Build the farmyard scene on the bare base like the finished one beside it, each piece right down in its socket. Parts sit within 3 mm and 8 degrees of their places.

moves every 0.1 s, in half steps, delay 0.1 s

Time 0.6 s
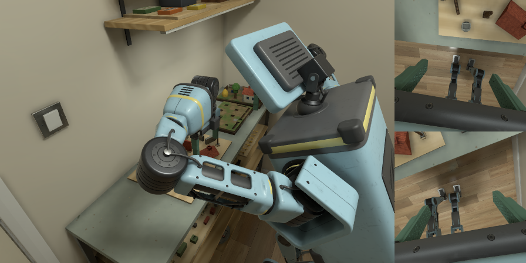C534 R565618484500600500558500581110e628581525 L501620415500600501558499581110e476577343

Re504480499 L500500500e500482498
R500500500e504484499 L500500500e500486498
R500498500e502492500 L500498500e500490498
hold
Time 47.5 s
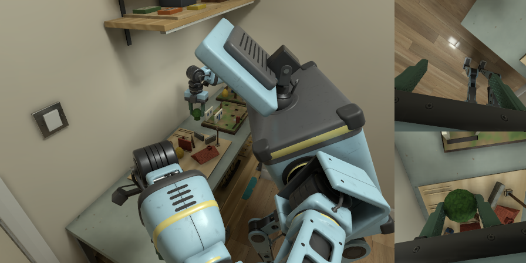C534 R494647519499600500591500458052e564601545 L476620333500600500509500600110e516584269

R556498589500506500500
R556498589500506500500
R558498587500504498500e566504494
R558496589502504499500e560506493
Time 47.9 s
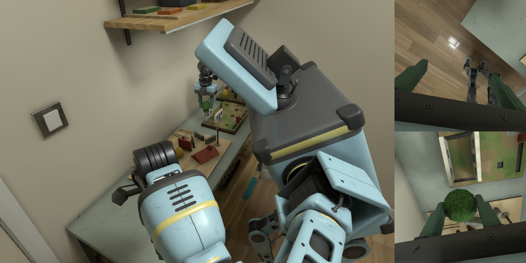C534 R507647539500600499589500455052e581601545 L476620333500600500509500600110e516584269

R556496589502506500500e551504493
R556498589500506500500e546502491
R558500587500504500500e537502491
R555504582500504498500e531502492
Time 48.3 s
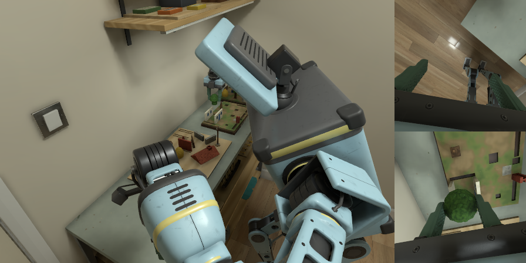C534 R519646558500600499588500452052e593602544 L476620333500600500509500600110e516583269

R550506577502504499500e527502492
R537514557502504500500
R521522532
R509516513
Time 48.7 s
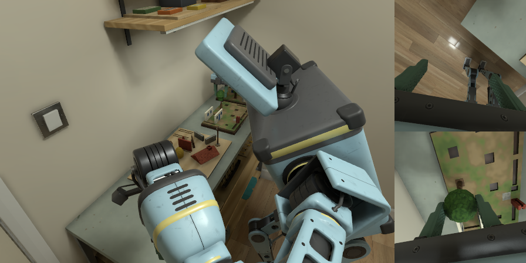C534 R529648572500600500586500449052e599602542 L476620333500600500509500600110e516583269

hold
R500500500
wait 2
R498502500
R498506500
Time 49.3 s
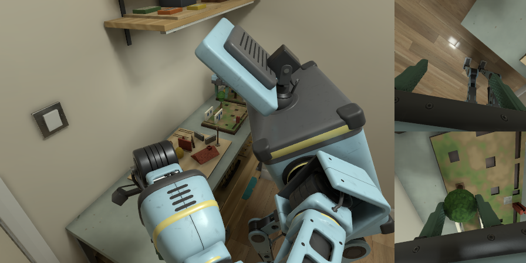C534 R529650573500600500586500449052e599602542 L476620333500600500509500600110e516584269

R499508498
R500508498
R500508500
R500510500
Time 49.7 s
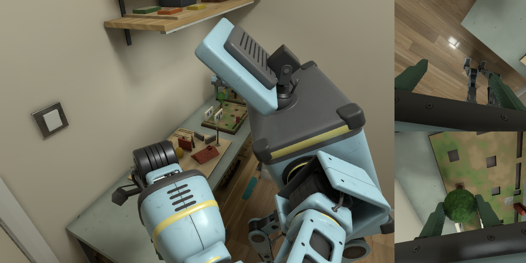C534 R529651573500600500586500449052e599602542 L476620333500600500509500600110e516584269

R500512500
R500512500
R500510500
R500510500
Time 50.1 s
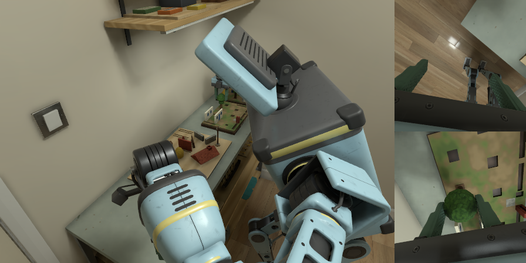C534 R529654573500600500586500449052e599602542 L476620333500600500509500600110e516584269

R500510500
hold
hold
R500500500
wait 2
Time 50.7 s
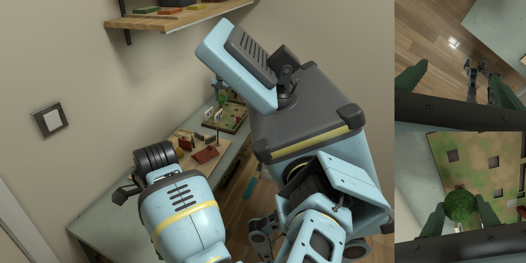C534 R529655573500600500586500449052e600602542 L476620333500600500509500600110e516584269

hold
R500500500500500500510
R500500500500500500509
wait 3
R500494500
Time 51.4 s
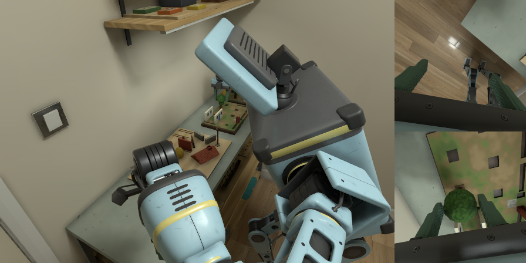C534 R529655573500600500586500449061e600602542 L476620333500600500509500600110e516584269

R500486500
R500472500
R498458500
R495440495500498500500
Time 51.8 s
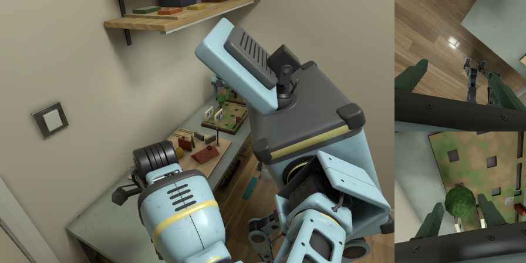C534 R529651573500600500586501449061e600602542 L476620333500600500509500600110e516584269

R486436482500492500495
R464458454500480500500
R446484428500470500495
R439504418500466500500
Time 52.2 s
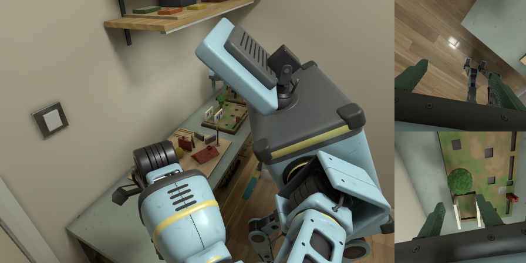C534 R524640566499600500591501459051e597601543 L476620333500600500509500600110e516583269

R437514416498466500495
R439518416498466500500
R437518416500466500495
R439518418500466500500
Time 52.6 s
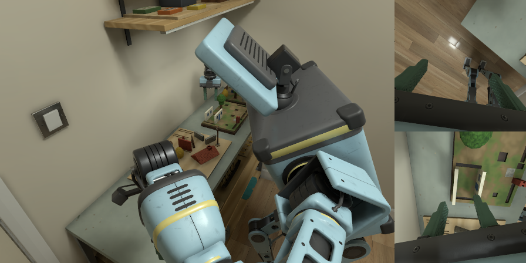C534 R510643548500600500599500483041e588600545 L476620333500600500509500600110e516584269

R439518418500464500496
R437516416500464500500
R439516416500466500496
R439518416498466500500e420502496
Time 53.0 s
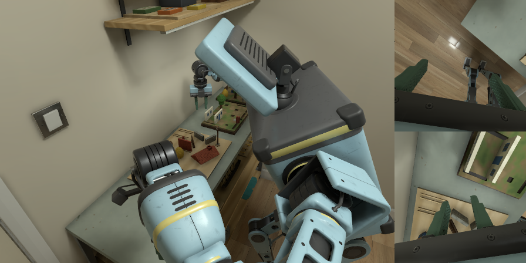C534 R497647530500600501599500510033e574601546 L476620333500600500509500600110e516583269

R439518418498466500500e418500491
R438516420500466502500e419498487
R439518418500466500500
R439516416500466500500
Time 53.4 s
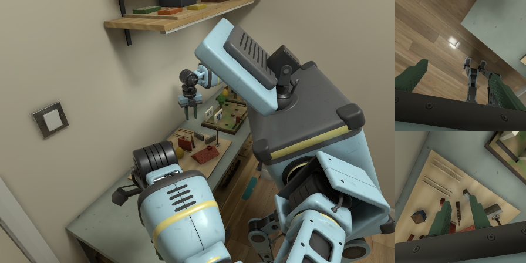C534 R484651512500600500593500536033e556601544 L476620333500600500509500600110e516584269

R439516418500466500497
R439518418500466502497
R439518418500466502500
R439518416500466500500
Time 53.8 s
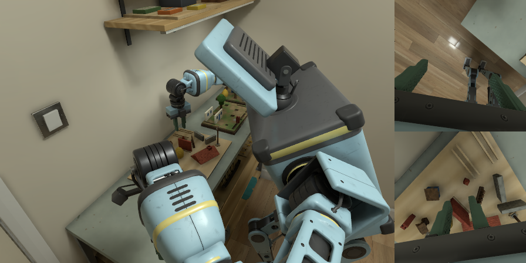C534 R470654493500600500581500558030e536603537 L476620333500600500509500600110e516584269

R439516416500466500500
R439518418500466500500
R440522419500466502500
R443524423500468502500e436504434
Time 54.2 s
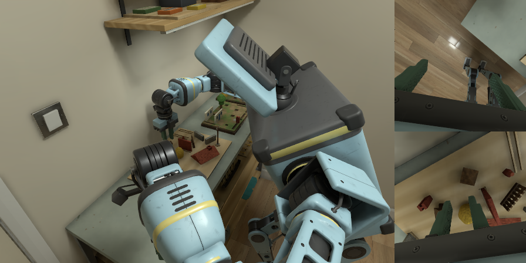C534 R456658475501600500563500577030e518605525 L476620333500600500509500600110e516584269

R448522431500470500500
R458516446500478500500
R474514464500486500500
R488506484500492502500
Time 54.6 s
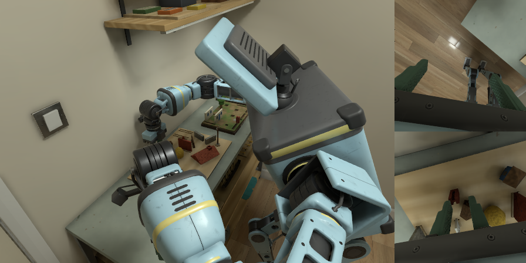C534 R446663461501600500547499588030e506606511 L476620333500600500509500600110e516583269

R497502495
hold
hold
R500512500
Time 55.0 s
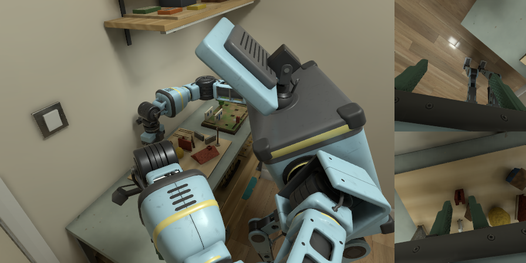C534 R446663460500600500545500589030e505607509 L476620333500600500509500600110e516583269

R500526502
R500532502
R498530500500502500500
R500524500
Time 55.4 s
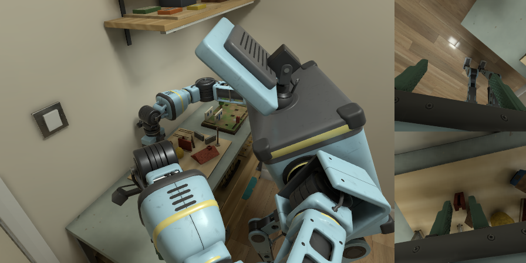C534 R445668460500600500545500589030e505609509 L476620333500600500509500600110e516583269

R500514500
R500506500
hold
hold
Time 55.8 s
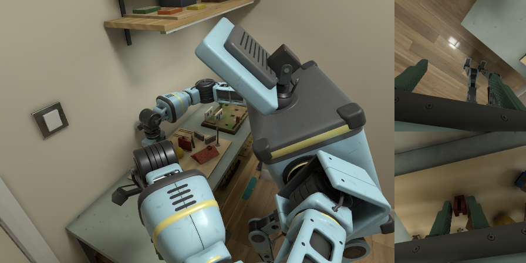C534 R445671460500600500546500589030e505611509 L476620333500600500509500600110e516583269

R500500500500500500477
hold
hold
hold
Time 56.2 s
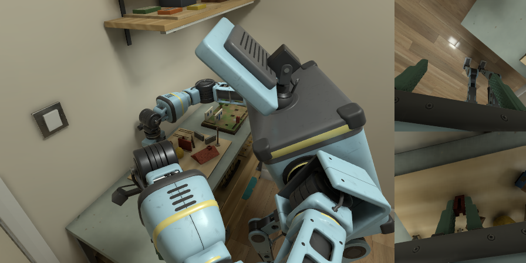C534 R445671460500600500546500589018e505611509 L476620333500600500509500600110e516583269

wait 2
R500476500
R502452500
R503430503500502500500
R510424509500506500500
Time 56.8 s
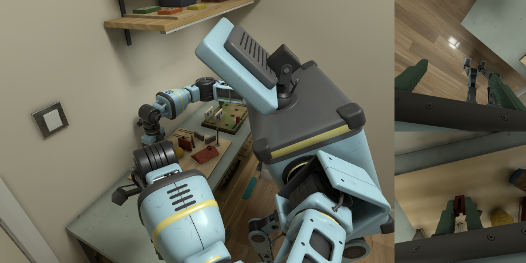C534 R446664460500600500546500589018e505608509 L476620333500600500509500600110e516583269

R535430525500514500500
R558448546500524500500
R576468559498532500500
R581486562499536498500
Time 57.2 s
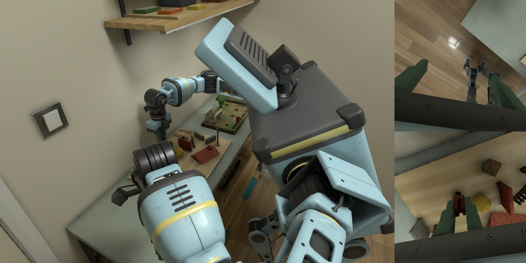C534 R455651468499600500558501582018e510602517 L476620333500600500509500600110e516583269

R585494563500536498500e578492568
R586496566500536498500
R584494565500536498500
R584496565500536498500
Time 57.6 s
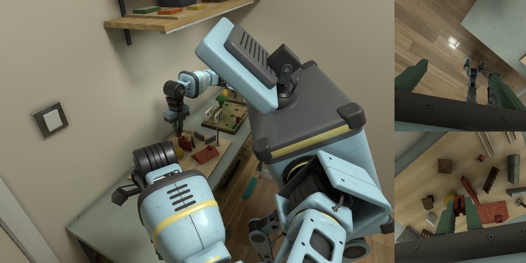C534 R473649482500600500578500563018e527601532 L476620333500600500509500600110e516583269

R585496563500536500500
R585496563498536500500
R582494565499536498500
R582494565500536498500
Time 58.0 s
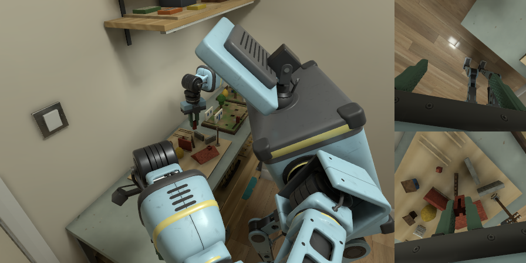C534 R492648496500600500592501540018e549601542 L476620333500600500509500600110e516583269

R582494565500536500500
R584494565500536500500
R584494565500536498500
R583494563500536498500e614506492
